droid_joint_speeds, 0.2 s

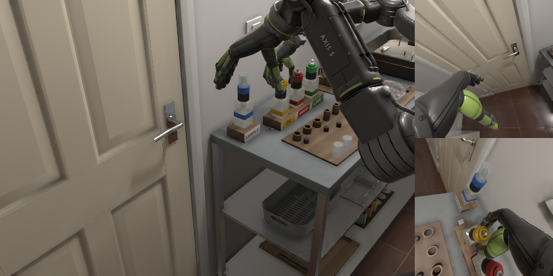R joints 106 48 -105 86 -88 64 -159, 562 -250 166, -21 -6 -98, 93 30 -22, 43, tips 15 19 124, 23 77 125, 6 78 125, -10 41 65, -21 40 58. L joints 131 60 -86 91 92 -97 31, 463 338 442, 0 0 -100, -100 0 0, 96, tips 15 12 123, 21 -106 124, 4 -106 125, -13 -107 122, -28 -104 102. Torso joints 458. Base. Camera 190 1091 831, 38 -75 -54, -90 -42 -4

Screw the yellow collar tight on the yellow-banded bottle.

[-0.02, 0.00, 0.00, -0.01, -0.01, -0.02, 0.00, 0.62, 0.001, 0.001, -0.001, 0.002, -0.006, 0.000, 0.000, -0.006, -0.001, 0.000, 0.000, 0.000, 0.000, 0.000, 0.000, 0.00, 0.00, 0.00, 0.00, 0.00, 0.00, 0.00, 0.00, 0.000, 0.000, 0.000, 0.000, 0.000, 0.000, 0.000, 0.000, 0.000, 0.000, 0.000, 0.000, 0.000, 0.000, 0.000, 0.000, 0.000, 0.000, 0.00]
